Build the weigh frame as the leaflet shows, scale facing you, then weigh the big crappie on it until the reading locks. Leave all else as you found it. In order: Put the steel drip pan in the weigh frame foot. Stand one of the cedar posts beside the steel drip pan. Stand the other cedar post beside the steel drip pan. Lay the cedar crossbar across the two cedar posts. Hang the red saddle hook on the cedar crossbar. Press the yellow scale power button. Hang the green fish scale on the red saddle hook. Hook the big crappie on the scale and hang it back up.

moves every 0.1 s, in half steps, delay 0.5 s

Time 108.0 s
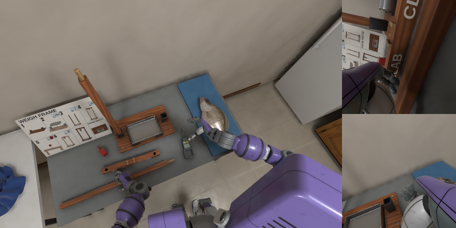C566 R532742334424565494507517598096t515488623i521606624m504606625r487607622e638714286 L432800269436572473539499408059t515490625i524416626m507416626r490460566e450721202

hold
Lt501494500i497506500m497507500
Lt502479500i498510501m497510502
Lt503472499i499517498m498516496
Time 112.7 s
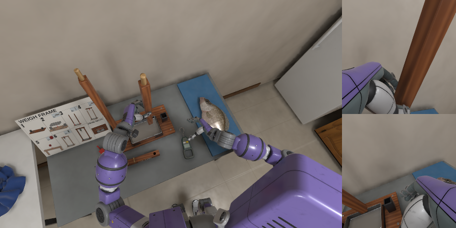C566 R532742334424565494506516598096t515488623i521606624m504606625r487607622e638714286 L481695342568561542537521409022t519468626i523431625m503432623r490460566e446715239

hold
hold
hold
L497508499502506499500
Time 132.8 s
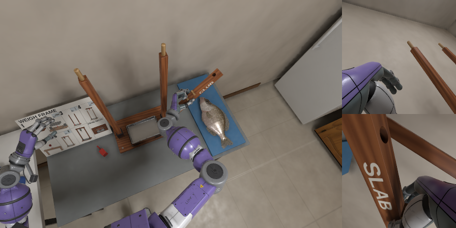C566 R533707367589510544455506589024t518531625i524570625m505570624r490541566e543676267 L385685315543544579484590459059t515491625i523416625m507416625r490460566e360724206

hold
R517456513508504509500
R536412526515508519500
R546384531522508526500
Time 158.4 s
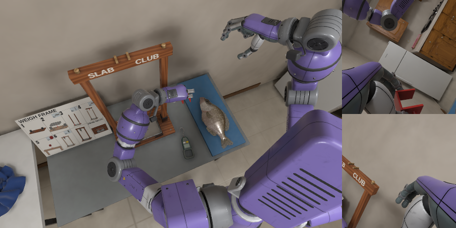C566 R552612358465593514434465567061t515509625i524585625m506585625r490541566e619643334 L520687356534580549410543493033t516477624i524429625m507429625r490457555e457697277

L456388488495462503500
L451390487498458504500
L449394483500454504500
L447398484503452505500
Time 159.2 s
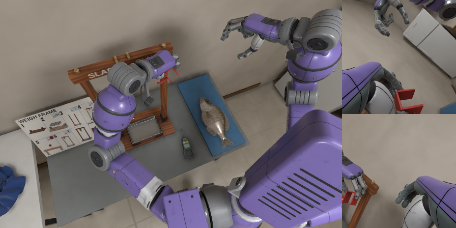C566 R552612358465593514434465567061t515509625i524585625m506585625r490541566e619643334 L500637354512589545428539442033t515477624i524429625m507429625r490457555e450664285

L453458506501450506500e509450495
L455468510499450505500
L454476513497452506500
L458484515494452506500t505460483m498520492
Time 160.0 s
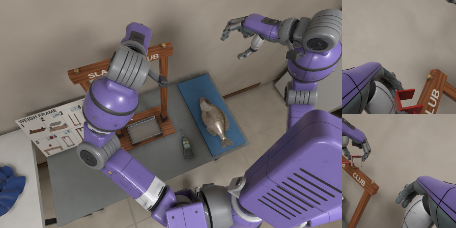C566 R552612358465593515434465567061t515509625i524585625m506585625r490541566e619643334 L478611353473587542481538410033t515477624i524429625m507429625r490457555e452639283

L480504505486458508500e526456497
L484512500491466508500e517466493
L488524500493476504500e506484494
L493520500497488502500e499496494
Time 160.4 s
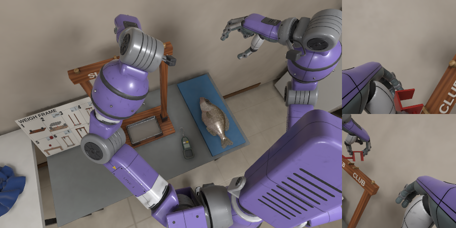C566 R552612358465593515434465567061t515509625i524585625m506585625r490541566e619643334 L469609355458587524511532406033t516477624i524429625m506429625r490457555e457632286

L496510500
hold
hold
hold
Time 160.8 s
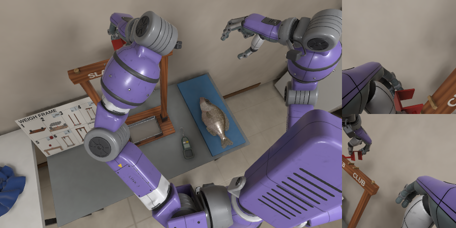C566 R552612358465593515434465567061t515509625i524585625m506585625r490541566e618643334 L464611355450586504535525410033t516477624i524429625m506429625r490457555e462623286

hold
L501510497496500500500e496498493
L501524497493500500500e493494488
L501530497e488500486
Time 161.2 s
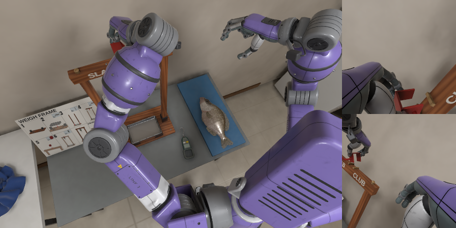C566 R552612358465593514434465567061t515509625i524585625m506585625r490541566e619643334 L463613355449586502538524411033t516477624i524429625m506429625r490457555e462623285

L500524500e489502488
L497516506497500499500e497498495
L494504513496500498500e507490500
L494502517484500493500
L494502517475500489500
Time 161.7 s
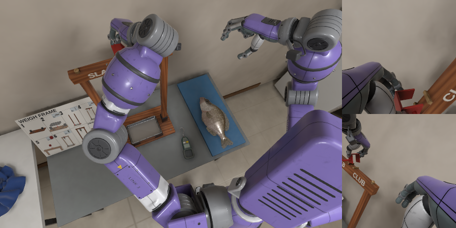C566 R552612358465593514434465567061t515509625i524585625m506585625r490541566e619643334 L463615354449586499538522410033t516477624i524429625m506429625r490457555e461622284

L496504516472500488500
L496506514473502490500
L501512506481502499500
L505518501489500509500e507498505
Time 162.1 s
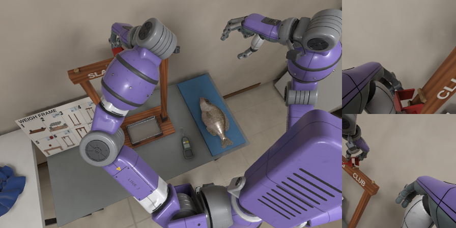C566 R552612358465593515434465567061t515509625i524585625m506585625r490541566e618643334 L463619355449586498538521410033t516477624i524429625m506429625r490457555e460622283

L510522501491500524500e503494498
L511522503489500532500e508490498
L511522503486500536500e514484501
L510524501485500534500e514486501
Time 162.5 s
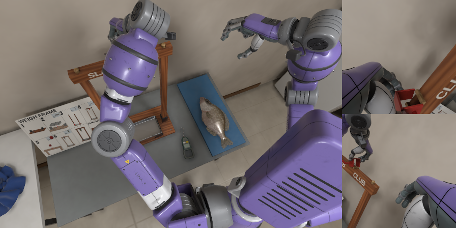C566 R552612359465593515434465567061t515509625i524585625m506585625r490541566e619643334 L462620358457588482539500408033t516477624i524429625m506429625r490457555e468619288

L506520499490500522500t503460484i496523493m500520492e508490498
L502520499495500512500e501496497
L500522500e496500498
L500518500e496496493
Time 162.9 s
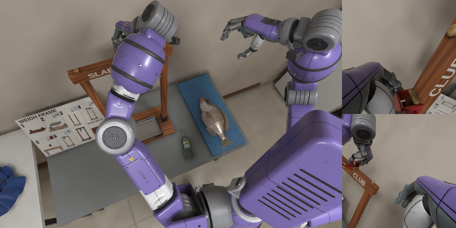C566 R552612358465593515434465567061t515509625i524585625m506585625r490541566e619642334 L463623358445580475539498408033t516477624i524429625m506429625r490457555e470618289

L500506500
hold
hold
hold
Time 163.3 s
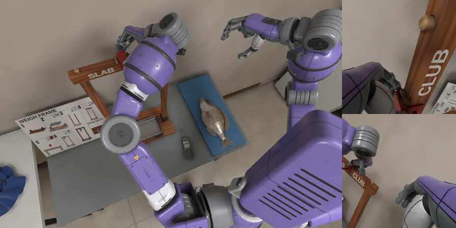C566 R552612358465593515434465567061t515509625i524585625m506585625r490541566e619643334 L464628358432567469540498408033t516477624i522429625m506429625r490457555e471616289

Lt501469489i499517495m500515494
L500498500t500489498i500506499m500505499e506490499
Lt500501500i500499500m500499500e506488494
L503492501t500501500
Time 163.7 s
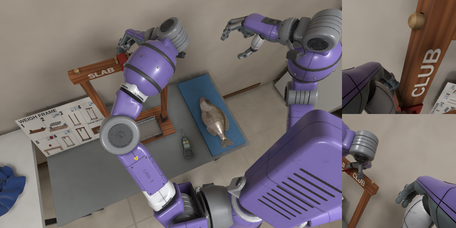C566 R552612358465593515434465567061t515509625i524585625m506585625r490541566e619643334 L464630358432567469540498408033t516477624i522429625m506429625r490457555e471615288

L511474503t500501500i499498500m500498500
L517458509t500501500i500498500m500498500
L521446513500502500500t500506500i500494500m500495500r500501502
L521446516502508499500t500510500i501489500m500490500r500501505
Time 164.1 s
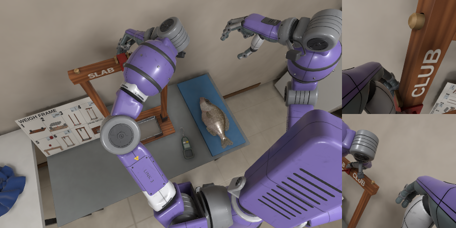C566 R552612358465593514434465567061t515509625i524585625m506585625r490541566e619643334 L464630358432567469540498408035t516478625i522428625m507429625r490457555e471615288

L519456517508524498500t500514500i501485500m500485500r500503506e505482485
L516462521517538497500t499511500i501489500r500502506
L518462531528542500500i501496500m500494500r500501505
L524456546534536503500r500500504
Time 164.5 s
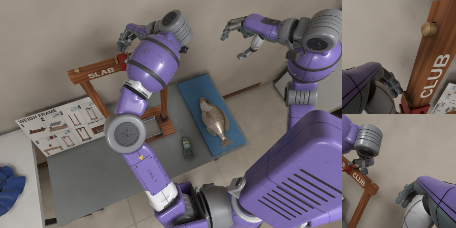C566 R552612358465593515434465567061t515509625i524585625m506585625r490541566e619643334 L466624359432567469540498408040t516480625i522425625m507426625r490457555e475612288

L537454560534526503500
L544454565531518501500
L544458556529518497500
L535468537524520498500
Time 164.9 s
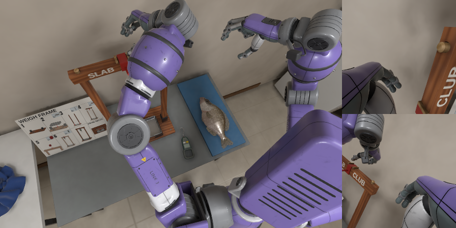C566 R552612359465593514434465567061t515509625i524585625m506585625r490541566e619643334 L469616363430569483526502403067t515494625i523411626m507412625r490460562e477609287

L519480517515514498500
Lt500499500
hold
L501502502
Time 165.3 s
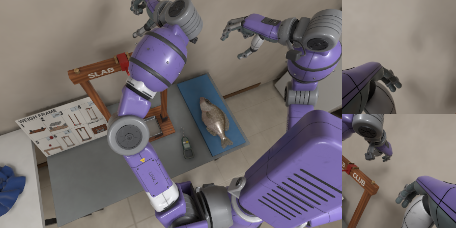C566 R552612358465593514434465567061t515509625i524585625m506585625r490541566e619643334 L477605377429568515505527404071t515496625i523411626m507411625r490460566e477609287

hold
L500500500
B499501501
B496505503
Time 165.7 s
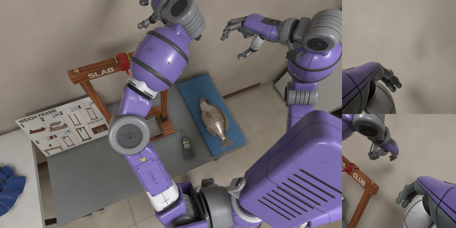C566 R552612358465593515434465567061t515509625i524585625m506585625r490541566e619643334 L481602381431567527498535406071t515496625i523411626m507411625r490460566e478609287

B492511506
B487518509
B482523512
B478528515
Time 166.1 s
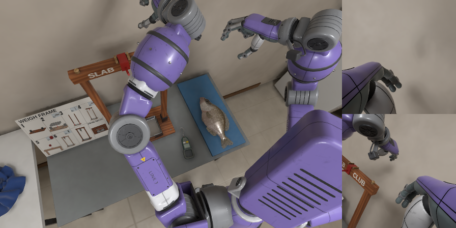C566 R552612358465593515434465567061t515509625i524585625m506585625r490541566e619643334 L481602381431567527498535406070t515496625i523411626m507411625r490460566e478609288

B475531518
B473534519
B472536520
B470538521
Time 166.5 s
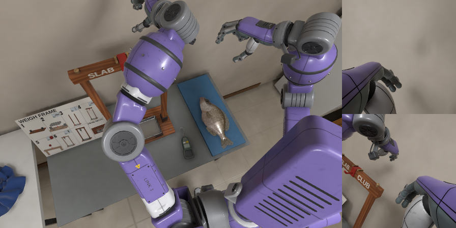C566 R546612354465593514433465565061t515509625i524585625m506585625r490541566e614643331 L475602375430567525500535406070t515496625i523411626m507411625r490460566e474609283

B470538521
B471536520
B474534519
B476530517
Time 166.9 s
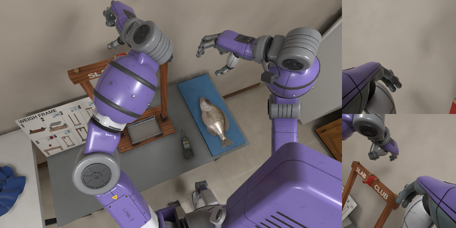C566 R530612340464593512430465562061t515509625i524585625m506585625r490541566e600643322 L458602357429567522504535407070t515496625i523411626m507411625r490460566e463609266

B479527515
B482523513
B486518510
B491512507
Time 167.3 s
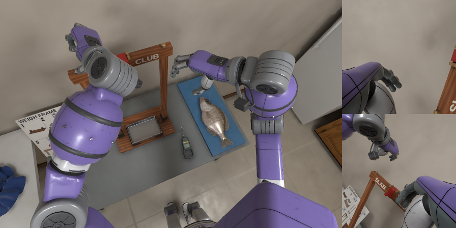C566 R512612322464593510426465558061t515509625i524585625m506585625r490541566e583643308 L438602335428567518510535407070t515496625i523411626m507411625r490460566e449609245

B496505503
hold
hold
hold
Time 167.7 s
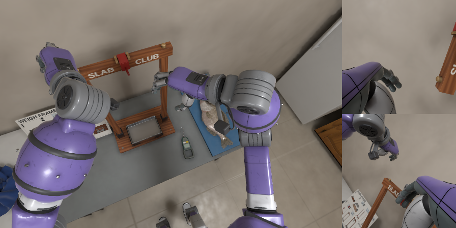C566 R500612310463593509424465554061t515509625i524585625m506585625r490541566e571643298 L426602320428567515514535407070t515496625i523411626m507411625r490460566e440609229

hold
hold
hold
hold
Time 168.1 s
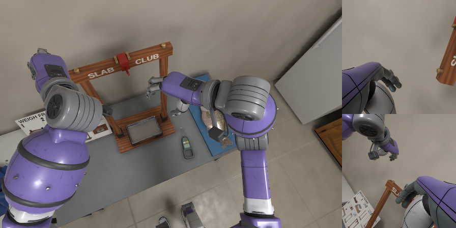C566 R498612308463593508423465554061t515509625i524585625m506585625r490541566e568643295 L424602317427567514514535408070t515496625i523411626m507411625r490460566e438609224

R503540512495512503500t500498500i500502500m500502500e533522504
R504580523489526504500t500495500i500504500m500504500e549552509
R507610533484534505500i500504500m500504500e549574509
R508620534482538506500
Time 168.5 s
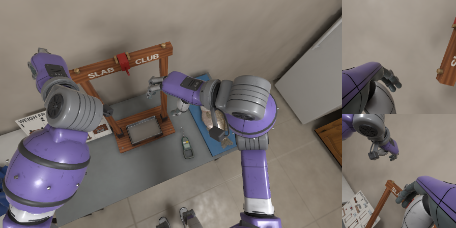C566 R498612307463593508423465554061t515509625i524585625m506585625r490541566e568643295 L424602317427567514515535408070t515496625i523411626m507411625r490460566e438609225

R508626534481542504500
R510626533481542504500
R511628531480542502500
R513626530480542502500
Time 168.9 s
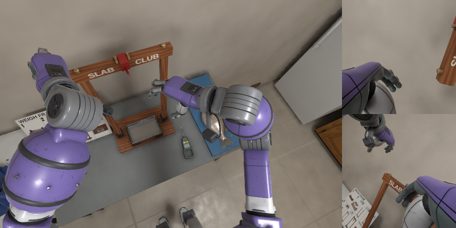C566 R499622310462592508431466564067t515506625i524588625m506588625r490541566e573647296 L424602317427567514515535408070t515496625i523411626m507411625r490460566e438609225

R513628530483544503500
R516628528483544503500
R516628523483546503500
R517628522483546503500
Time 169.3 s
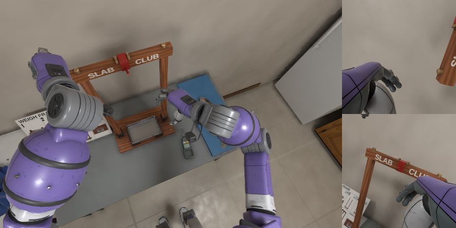C566 R501648317461592507454474585070t515504625i524589625m506589625r490541566e581664296 L424602317427567514515535408070t515496625i523411626m507411625r490460566e438609225

R520628518484546505500
R522630517484548505500e512560470
R522628515487548505500e508556470
R523626512489548504500e503556468
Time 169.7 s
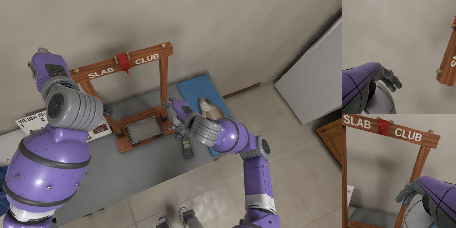C566 R503674323461592507483485597070t515504625i524589625m506589625r490541566e586679293 L424602317427567514515535408070t515496625i523411626m507411625r490460566e438609225

R526634508489550504500e498562464
R526628506491550505500e495556464
R527632503493550504500e493556460
R528630500494550506500e488554459
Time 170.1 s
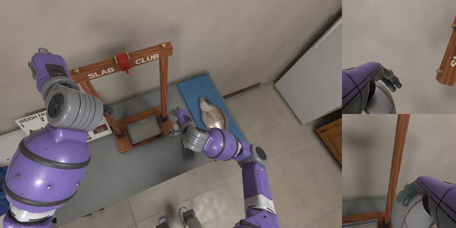C566 R507700327461591510516497599070t515504625i524589625m506589625r490541566e588692287 L424602317427567514515535408070t515496625i523411626m507411625r490460566e438609225

R527626498496548505500e483556454
R529630497496550505500e475558450
R529630495498550504500e472554452
R529622495500548504500e470542457
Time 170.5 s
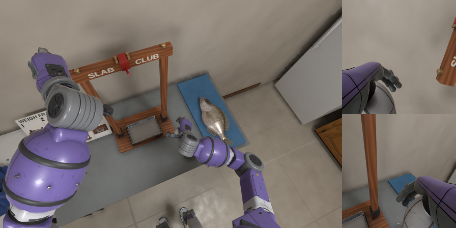C566 R513727329462591517550505587070t515504625i524589625m506589625r490541566e589704280 L424602317427567514515535408070t515496625i523411626m507411625r490460566e438609225

R530618492500546504500e468536461
R528612493500544504500e466530464
R526598492500538504500e465524472
R521582492501532502500e467518480
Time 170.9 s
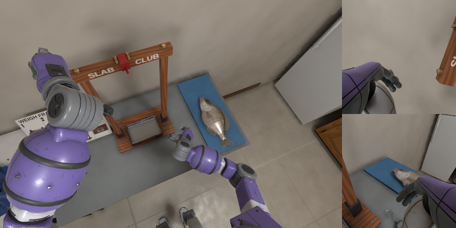C566 R519754329466590526576510564070t515504625i524589625m506589625r490541566e585715271 L424602317427567514515535408070t515496625i523411626m507411625r490460566e438609225

R513548495501520502500
R503518498
hold
hold
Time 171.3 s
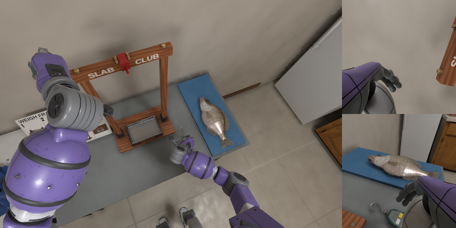C566 R524775328472589535591513540070t515504625i524589625m506589625r490541566e579723263 L424602317427567514515535408070t515496625i523411626m507411625r490460566e438609225

R492522514499500498500
R487540526
R487538521
R496522509
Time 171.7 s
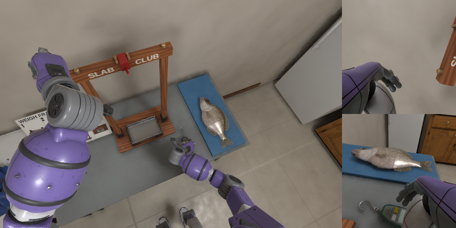C566 R527786328476589539596514526070t515504625i524589625m506589625r490541566e574726260 L424602317427567514515535408070t515496625i523411626m507411625r490460566e438609225

R500514500
R502512499
R500508500
hold
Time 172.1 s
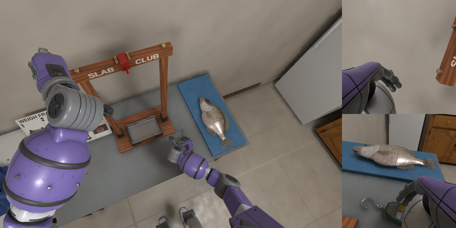C566 R526791331477589539596514526070t515504625i524589625m506589625r490541566e570725261 L424602317427567514515535408070t515496625i523411626m507411625r490460566e438609225

hold
hold
R506488494501500497500
R515476489500500493500
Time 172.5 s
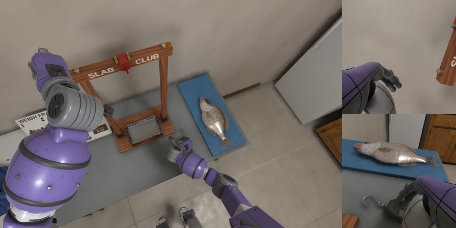C566 R526794331477589539596513526070t515504625i524589625m507589625r490541566e567725261 L425602317427567514515535408070t515496625i523411626m507411625r490460566e438609225

R531488482504500486500
R540512477505500481500
R533532481504500484500
R517536493504500491500
R504536502
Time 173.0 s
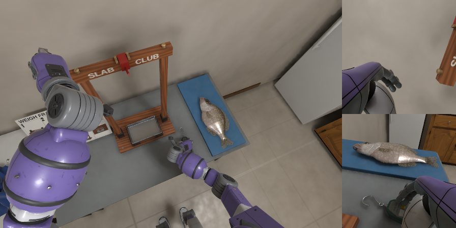C566 R526794331477589539596513526070t515504625i524589625m507589625r490541566e567725261 L424602317427567514515535408070t515496625i523411626m507411625r490460566e438609225

R500534504
R498520504
hold
hold
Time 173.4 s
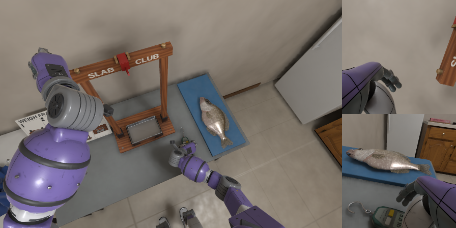C566 R533794327488590541597501526070t515504625i524589625m506589625r490541566e571727259 L425602317427567514515535408070t515496625i523411626m507411625r490460566e438609225

hold
Rt501506500i497492500m498492500
Rt503522500i498486501m497488501
Rt502527500i500490501m497489501
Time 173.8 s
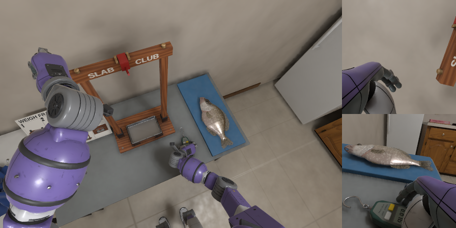C566 R533801328489590542597500526070t515504625i524589625m506589625r490541566e566727258 L424602317427567514515535408070t515496625i523411626m507411625r490460566e438609225

Rt504533496i501483498m499483496
Rt503535492i501483498m500483496 L500500500
Rt502535492
R500502500t499536491m500485496
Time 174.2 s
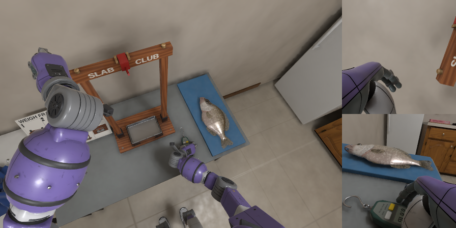C566 R533801328489590542597500526062t516508625i522584626m505585625r490541566e566727258 L424602317427567514515535408070t515496625i523411626m507411625r490460566e438609225

Rt497537490
Rm500484496
Rt498536490i500482497
hold
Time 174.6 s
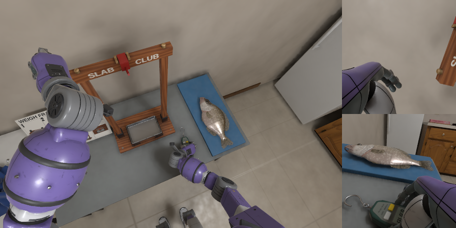C566 R533801328489590542597500526045t519520627i524580627m503580626r490541566e566727258 L424602317427567514515535408070t515496625i523411626m507411625r490460566e438609225

hold
R501470502e518494508
R503438505497500499500e536492514
R509408523493494500500e549482525
R517398537487486498500e552474534
R523388551484476493500e552462546
R527390558484472488500e545456550
R529392562483470487500e542450552
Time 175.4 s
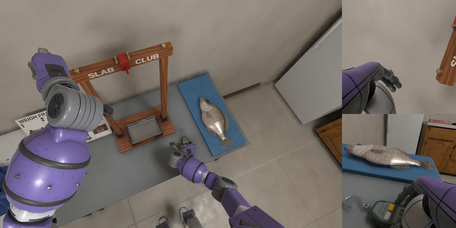C566 R533799327489590542597500526045t516520627i524579626m503581626r490541566e568726259 L424602317427567514515535408070t515496625i523411626m507411625r490460566e438609225

R529390562484470488500e536446551
R529390557486470492500e535446544
R525388555490472494500e533444541
R524386553495472496500
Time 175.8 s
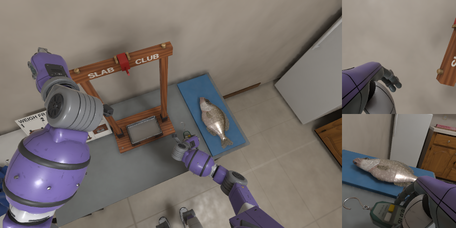C566 R536779334487593534594500534045t515520627i525579626m503581626r490541566e578721265 L424602317427567514515535408070t515496625i523411626m507411625r490460566e438609224

R521386552501472495500
R524390549511472487500
R526400545517472478500
R526412541524474470500
